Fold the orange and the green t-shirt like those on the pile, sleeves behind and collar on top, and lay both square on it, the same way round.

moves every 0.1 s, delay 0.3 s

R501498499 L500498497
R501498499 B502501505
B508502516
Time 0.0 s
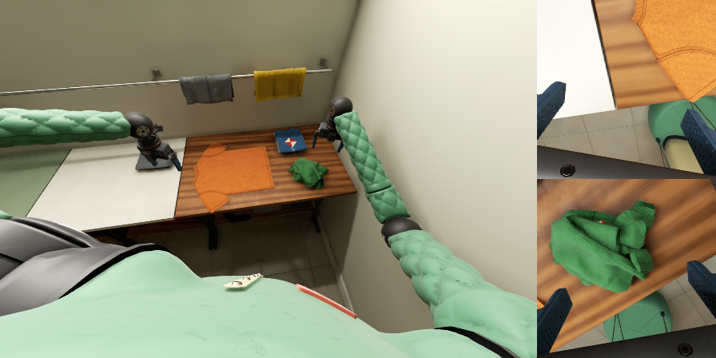C554 R573654412500600500597500475110e614645301 L393649381500600500597500475110e316537297

L499498499 B515505531
B521508545
B526509556
B530511565
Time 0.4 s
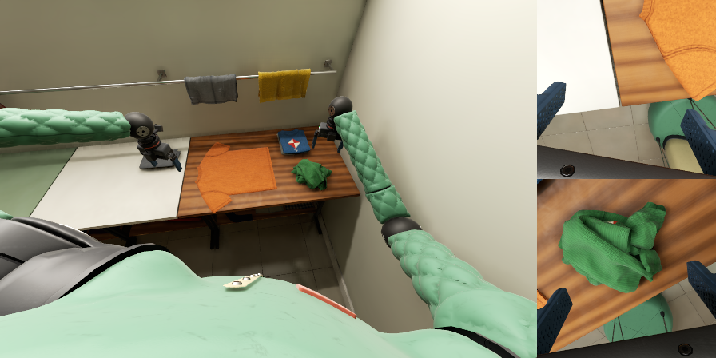C554 R573653412500600500597500475110e614645300 L393648381500600500597500475110e317537300

B531512566
B530511566
B527510560
B522508548
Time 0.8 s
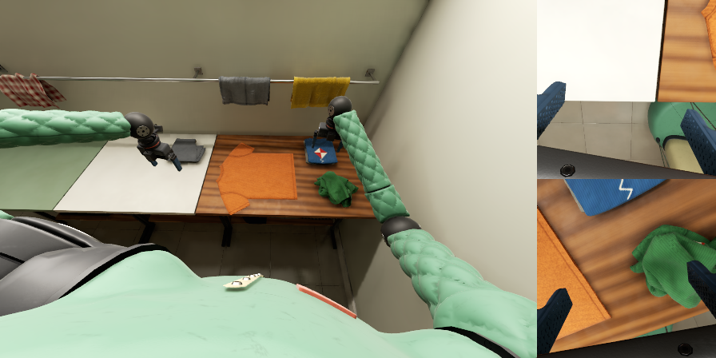C554 R573654412500600499597500475110e615644296 L392649381500600499597499475110e318538299

B516506535
B509503520
hold
hold
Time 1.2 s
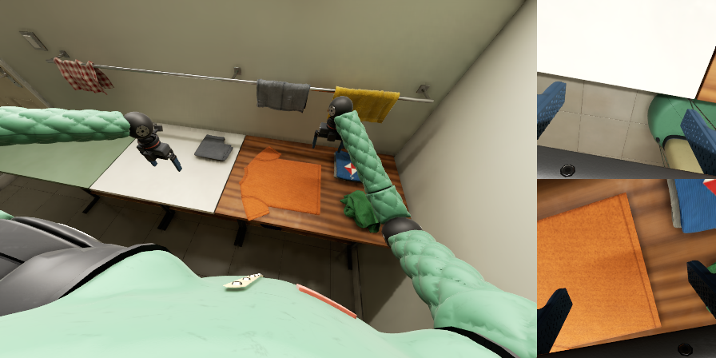C554 R574653411500600500597499475110e616645297 L393649380500600499597499475110e318535298

L500497497
hold
hold
hold
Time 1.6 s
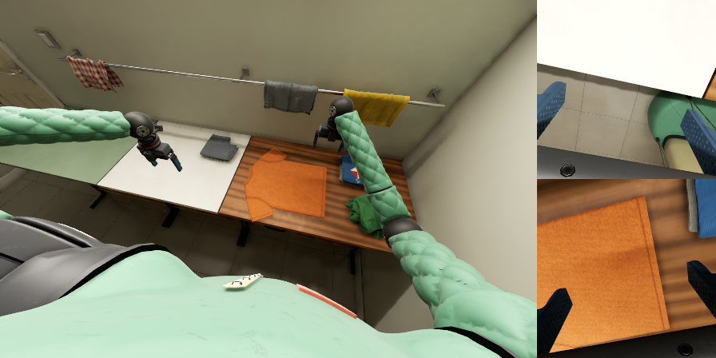C554 R574653411500600500597500475110e614645300 L393648380500600500597500475110e317535297

hold
hold
L501497497
hold
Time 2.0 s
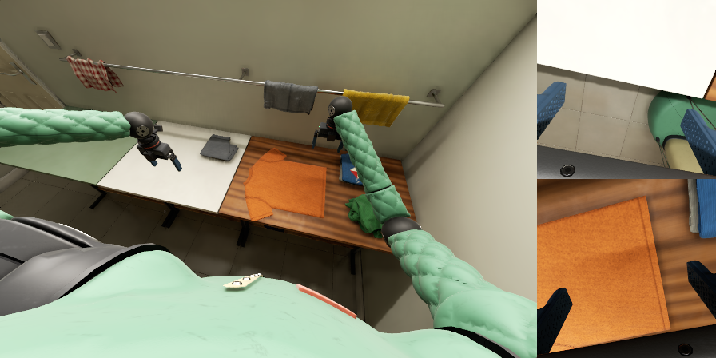C554 R573653412500600500597500475110e614645301 L393649381500600499597499475110e317536297

L501498498
R500500499e503494505 L503499500
R500501500501500500496e508492505 L508501503501500500496
R501502500e508492504 L513502506502500500500
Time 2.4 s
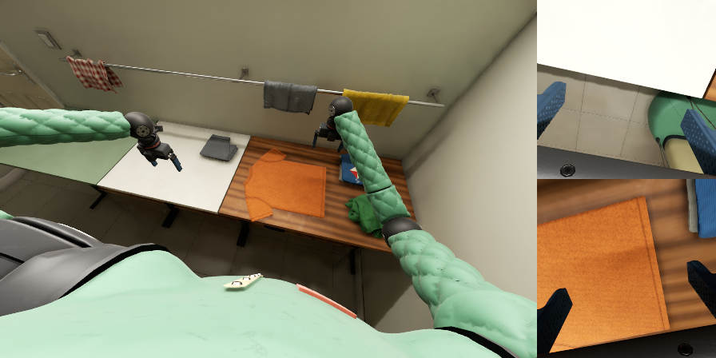C554 R573653412500600500597500475110e614645301 L393649381500600499597500475110e316536297

R502503500501500500493e507493503 L519504508503500499493
R502504500502500500500e508493503 L524506511504500499500
R502505500502500500495e508493502 L529507514505500499495
R502506501502500500500e507493503 L534507517505500499500
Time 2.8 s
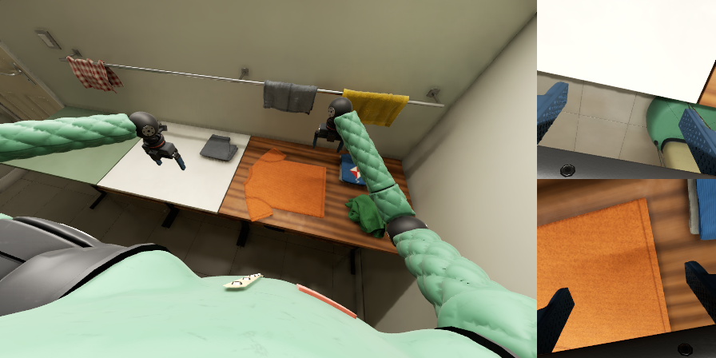C554 R573655412500600501597500475103e617643301 L397650383501600501597500475103e315552294

R503507502503500499494e505495502 L538509520505500499494
R503509502503500499500e502499500 L542511522505500499500
R502509501503500500494 L543511523506500499494
R503509501503500500500 L544512524506500499500
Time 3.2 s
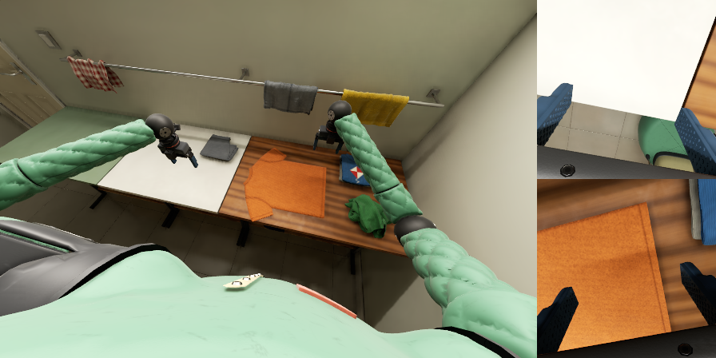C554 R574658413501600504597500475092e622640300 L411654391503600507597499475092e321586294

R503510502503499499494 L544512524506500499494
R503511502504499499500 L547513526507500499500
R503511502504500500494 L546513526507500499494
R503511502504500500500 L547513526506500498500
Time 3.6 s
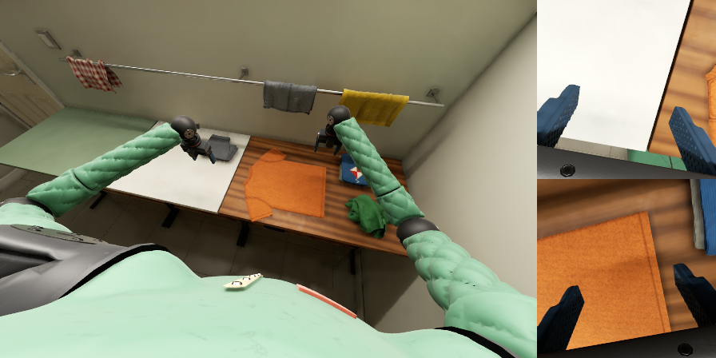C554 R575662414502600508597500475080e623641298 L429660401504599515597500475080e334610302

R503511502503500499494 L545513525506500499494
R503511502503500499500 L544514525506500499500
R502511503504500499496 L542514525505500499496
R503512502504500499500 L541513524505500499500
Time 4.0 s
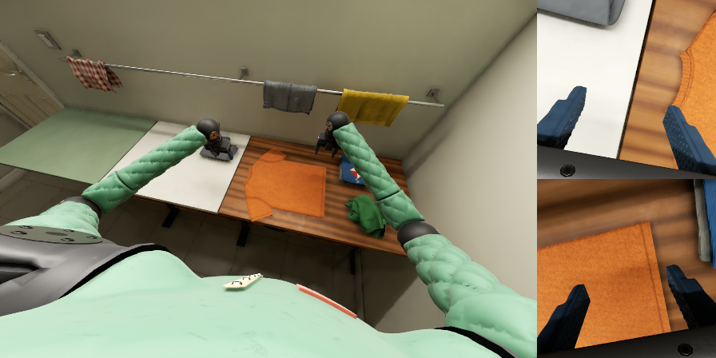C554 R576668416503599513597500476068e623643296 L449666413506597524597500475068e352627313

R503511502503500500496 L537512522505500499496
R503511502503500500500 L535512521504500499500
R502511502503500500497 L533513521503500499497
R502512503503500499500 L531513520503500499500
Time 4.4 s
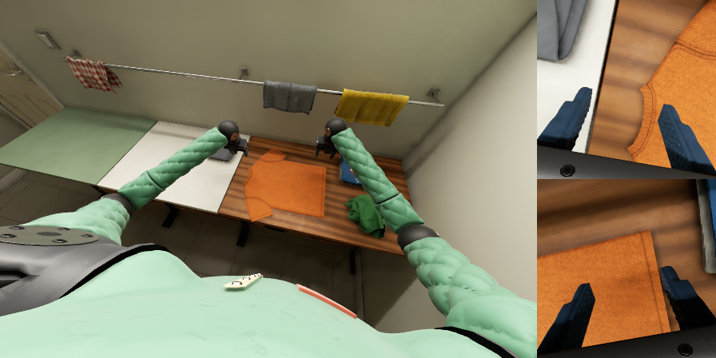C554 R576673417505598518597500476060e623644293 L467673423507595530597500475060e368637321

R503513503503500499497 L531514520503500499497
R503515504503500499500 L532516521503500499500
R504516504504500500497 L532516523503500500497
R504517504504500500500 L533517523503500500500
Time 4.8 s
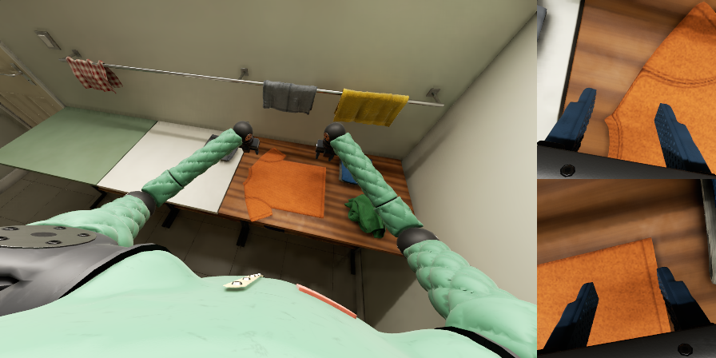C554 R577679419506597522597500476054e623646291 L481679433509593534597500475054e382642328

R504519503504500499497 L533517523502500499497
R503518504504500499500 L531517522502500499500
R503517504503500499500 L529516521
R503515504503500499500 L527514519502500500500
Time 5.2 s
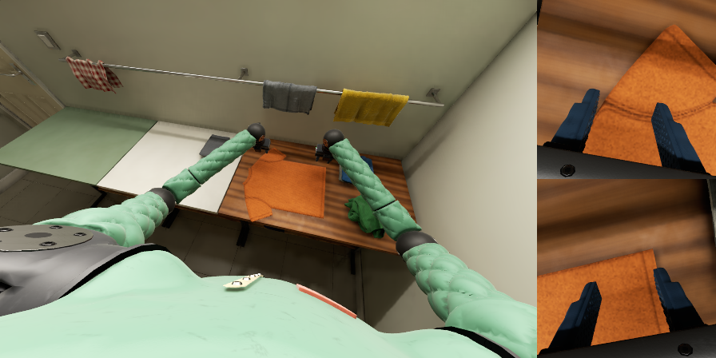C554 R579687421506596527597500476048e622648289 L495687443509592537597500475048e397646333

R503513503503500500496 L522512517502500500496
R503511502503500500500 L520511514502500499500e528497513
R502508501 L514508509
R501505500 L509504506501500500500
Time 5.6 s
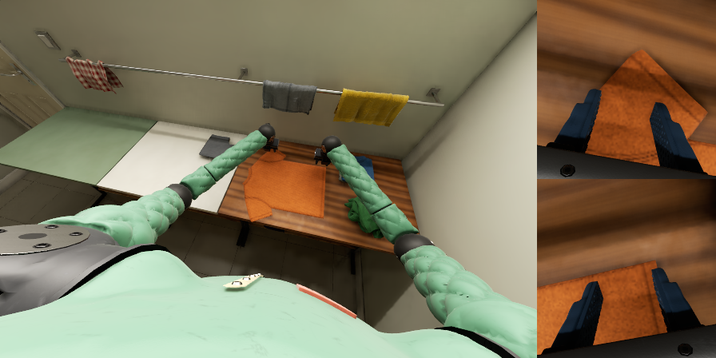C554 R579695423508595531597500476044e620649287 L507695452510591539597500475044e412647338

R501502500 L505501504
R500499500501500500500
hold
R500498499
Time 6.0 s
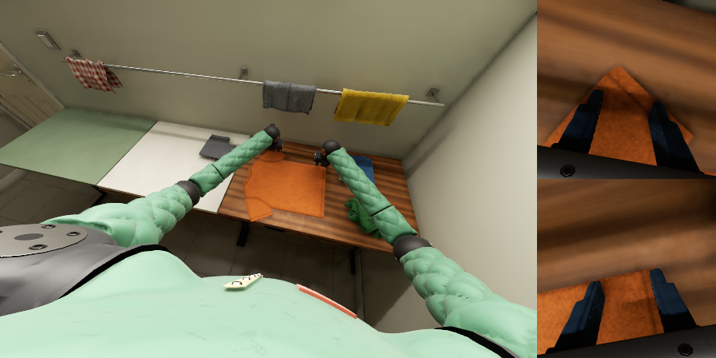C554 R580699424508594533597500476044e619650286 L513699457510591541597500475044e419646342

hold
hold
hold
R499497499 L499497498
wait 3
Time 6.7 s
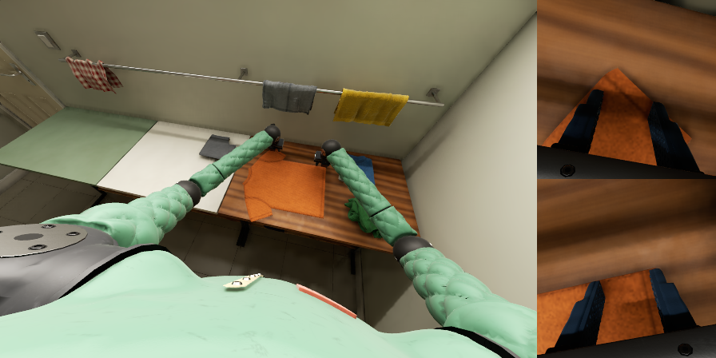C554 R580699424508594533597501476044e619651286 L513699457510591541597500475044e420646342

R500500499 L500500499
R500501499 L500502499
R500504499 L499504499
R500505499 L499505499
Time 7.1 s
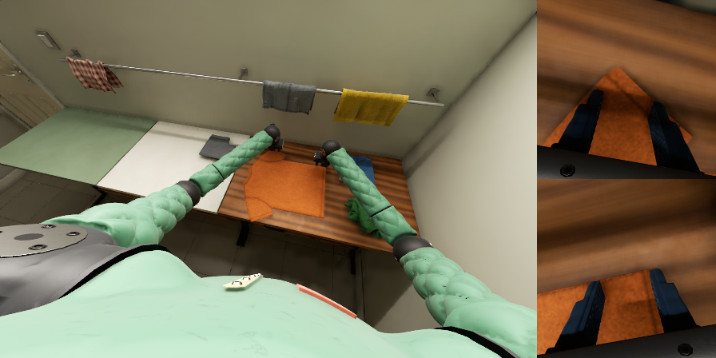C554 R580699424508594533597501476044e620651286 L513698457510591541597500475044e420646342

R500506499e497497507 L499506499
R501505500e497497507 L499505499
R501504500 L499504499
R500504499 L499502499
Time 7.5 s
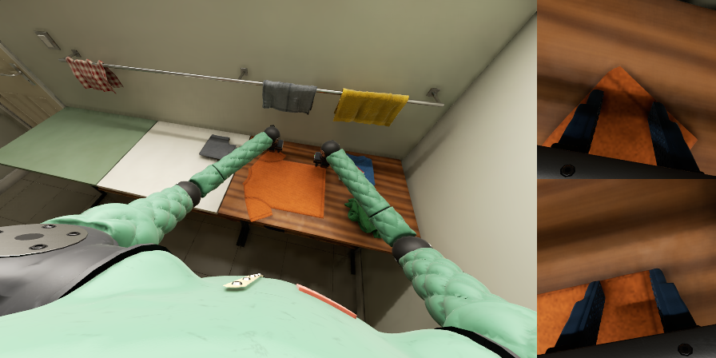C554 R580701424508594533597501476044e619651286 L512701457510591541597500475044e420647341

L499502499
hold
hold
hold
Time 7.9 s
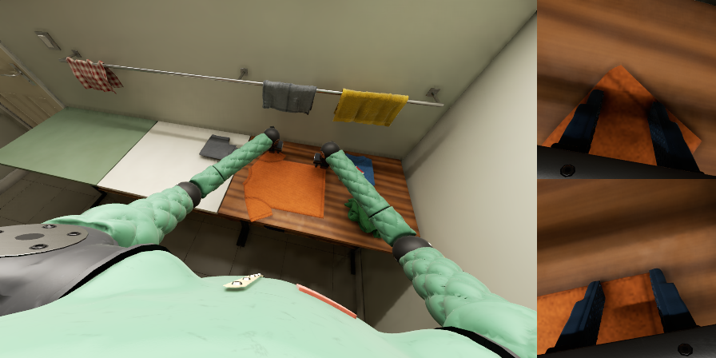C554 R580703424508594534597501476044e619651287 L512703457510591541597500475044e420647341

R500501499500500500495 L499502500500500500495
hold
hold
L500502499
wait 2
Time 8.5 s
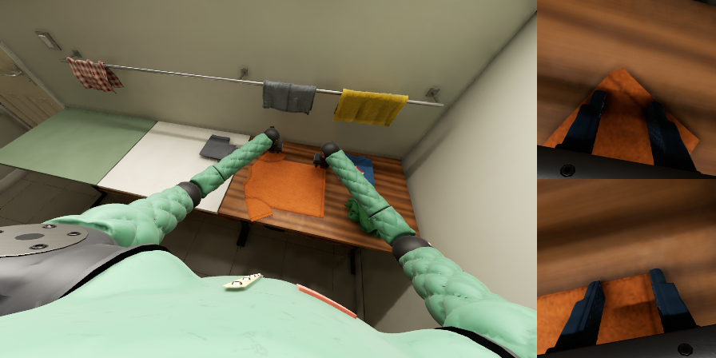C554 R580703425508594534597500475040e619651287 L512703457511591541597500475040e421647342

R499501499500500500495 L500502499500500500495
hold
hold
hold
R500501498500500500495 L499502499500500500495
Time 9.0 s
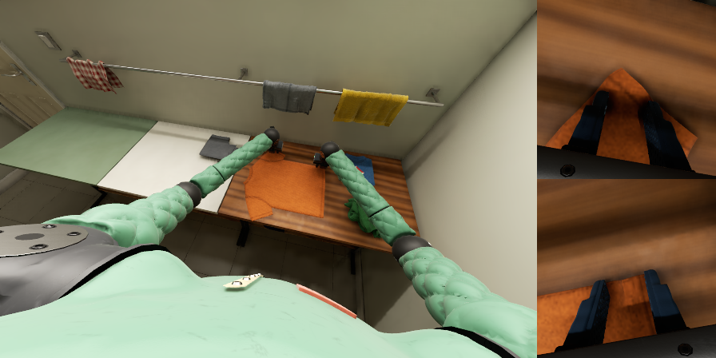C554 R580703425509594534597500475035e619651287 L512703457511590541597500475035e421647342

hold
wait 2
R500501499500500501496 L499502499500499500495
hold
L500502499
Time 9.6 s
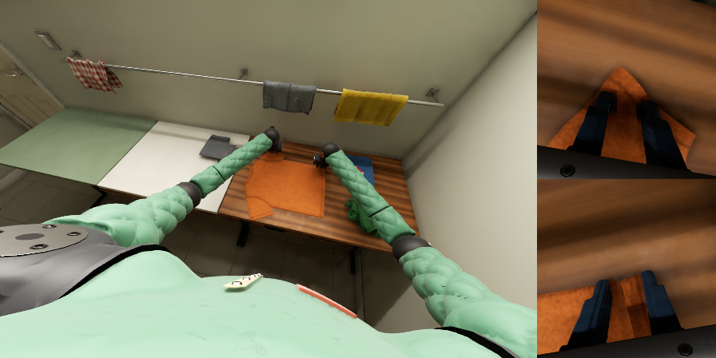C554 R580703425509594534597500475030e619651287 L512703457511590541597500475030e420647341

hold
R499501499500500500495 L500502499499500500495
hold
hold
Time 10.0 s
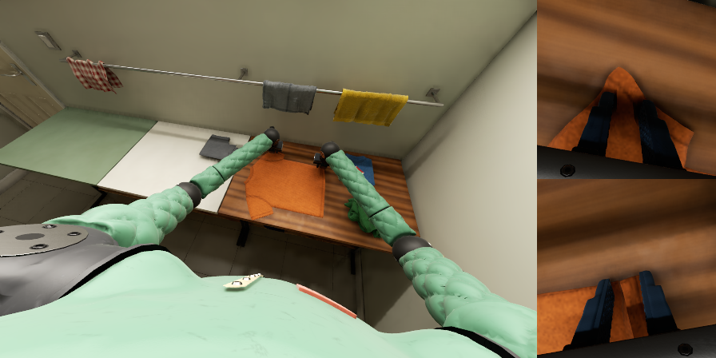C554 R580703425508594534597500475026e619651287 L512703457510590542597500476025e421648341

hold
R500501499500500500495 L499502499500500500495
hold
hold
hold
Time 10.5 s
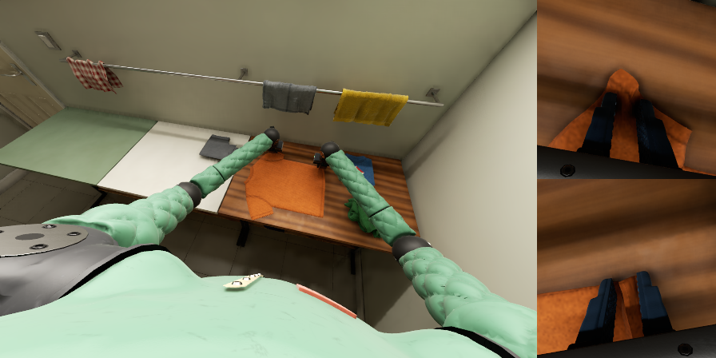C554 R580703425508594534597500475021e619651287 L512703457510591541597500476021e421647341

R500501499500500500495 L499502499500500501495
hold
hold
hold
R499501499500500500494 L500502499499500500494
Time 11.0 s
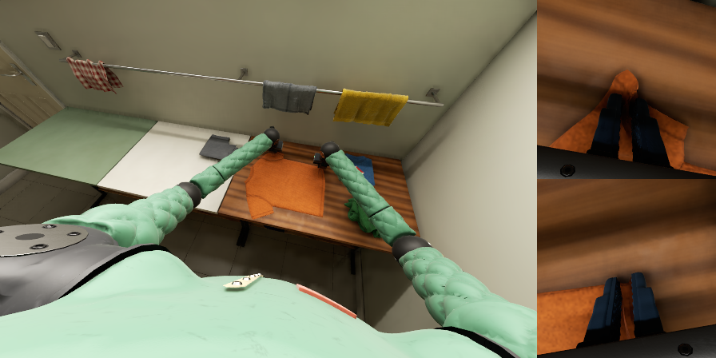C554 R580703425508594534597500475012e619651287 L512703457510590541597500476012e421647341

R499501499500500500494 L500502499499500500494
L499502499500500500500
hold
R500501498
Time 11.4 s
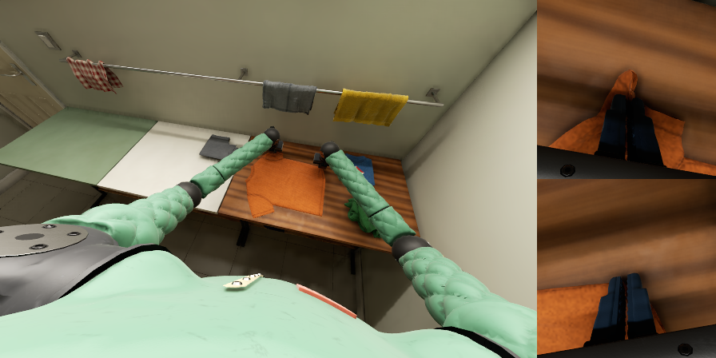C554 R580703425509594534597500475005e619651287 L512703457510591541597500476005e421647341

hold
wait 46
R500499499 L499496499500500500500
R500495498501500500500 L499490498501500500500
R500492497502500500500 L499484497
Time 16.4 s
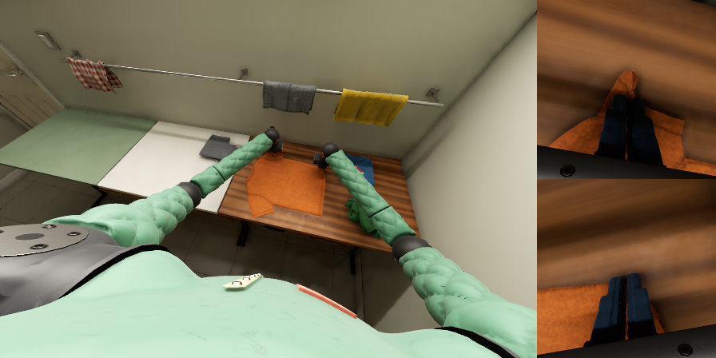C554 R580703425508594534597500475005e619651287 L512703457510590541597500475005e421647341

R500490497502500499500 L499481495502500499500
R499488496502500499500 L499480493
R499487494503500499500 L498479491502500500500
R499488493503500499500 L497478489502500500500
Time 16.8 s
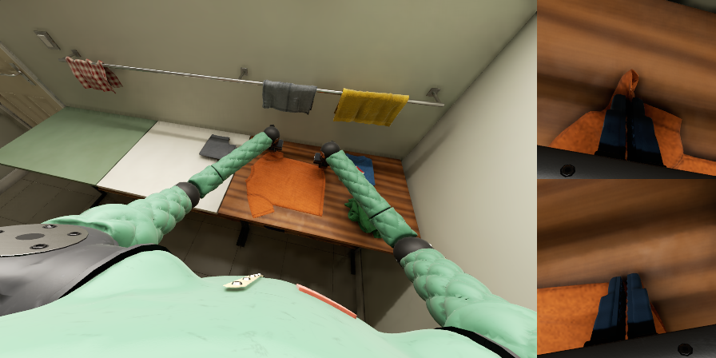C554 R580701423509593535597500475005e620651285 L512698456511590542597500476004e419647340

R498488493503500500500 L497479486502500500500
R497488491503500500500 L497479483502500499500
R498489489503500499500 L496480480502500499500e488500496
R497489487503500499500 L495480477503500500500
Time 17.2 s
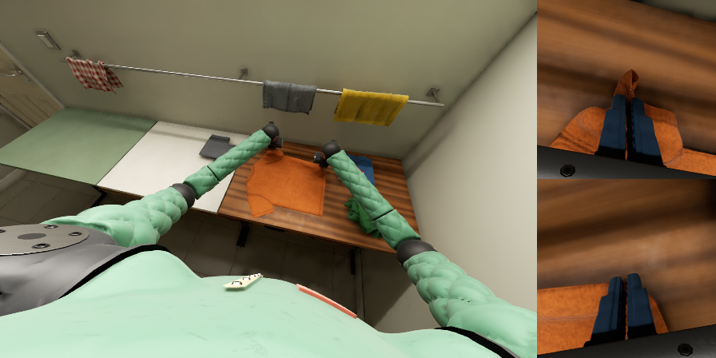C554 R579696422510592539597500475005e622651283 L511690452511589545597500476004e415647339

R497489486503500499500 L495482474503500500500
R496490485503500499500 L494485471502500500500
R496492484503500499500 L494486469502500499500
R496493484504500499500 L493490468503500499500
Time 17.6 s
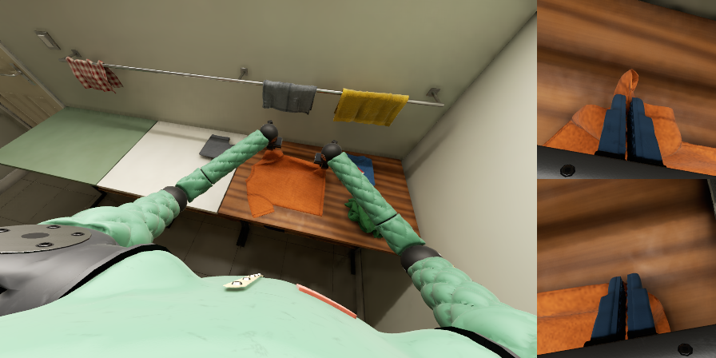C554 R578692417511590543597500475005e624652279 L509681443512587548597500475004e408648336

R496495483504500499500 L493493468
R495497482503500499500e504502490 L494496467502500500500
R496498483503500499500 L493499467503500500500
R496500483503500499500 L494503468503500499500e485504483
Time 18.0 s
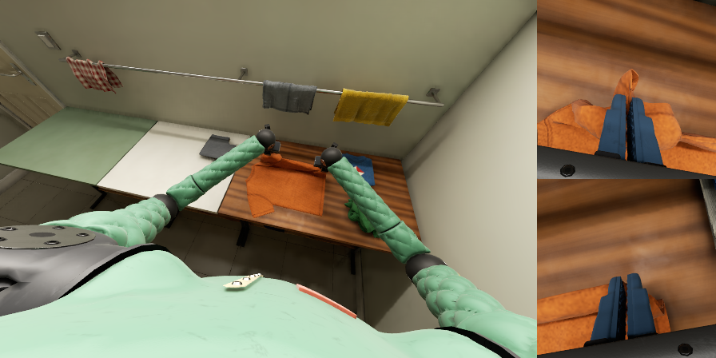C554 R576689411512587548597500475005e626654273 L506677430513585552597500475004e399650329

R496502483503500499500 L494506469502500499500
R496503485504500499500 L494509470502500500500
R496505486504500499500 L495511473503500500500
R497506487503500499500 L495514476503500499500
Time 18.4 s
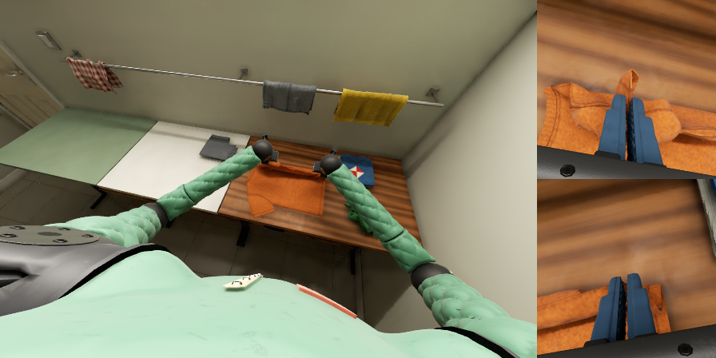C554 R574689404513584552597500475005e629656267 L503677417514582555597500476004e391652321

R498507489503500500500 L495515479502500499500
R498507491503500500500 L497516482502500500500
R498508492503500499500 L498517485502500500500
R499509493503500499500 L498518487502500499500
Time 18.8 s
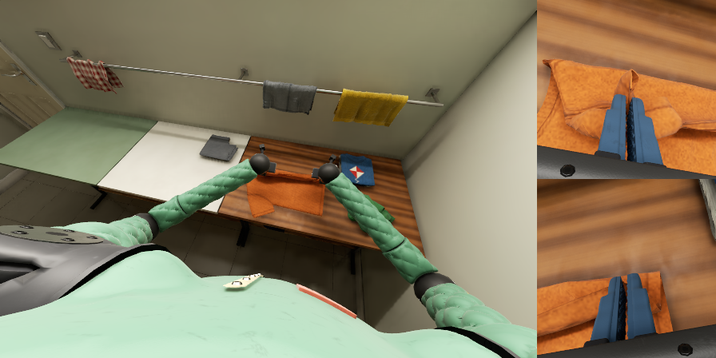C554 R573691398514582556597500476005e629658260 L501683406515580558597500476004e385655312

R499508494503500499500 L498517490502500499500e497503491
R499507496 L499517492502500500500
R499507497502500500500 L499514495502500500500
R500507498502500500500 L499513497
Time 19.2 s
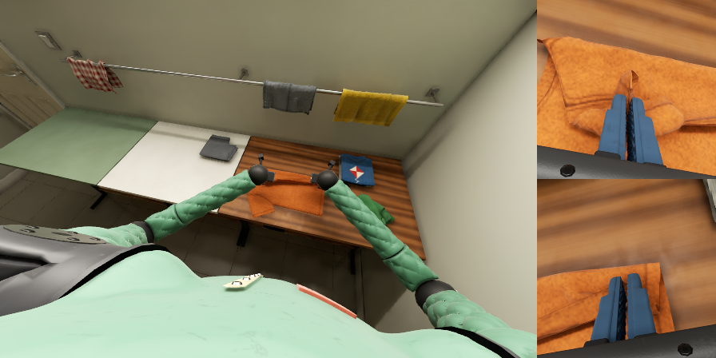C554 R572695396515579560597500475005e629660255 L500691400515578560597500476004e383657305

R500506498502500499500 L499512498501500500500
R500502499 L500506498
hold
hold
